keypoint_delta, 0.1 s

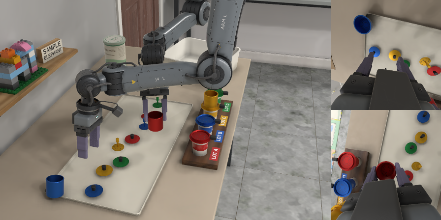R -38 699 1094, 4 87 -50, -100 0 -7, 51. L -238 716 948, -7 98 -17, 27 18 95, 68. Base. Camera 830, 0 52 85, 100 1 0

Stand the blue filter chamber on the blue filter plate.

R540491484509500510524500493 L460506471498502496498498497 B500500500
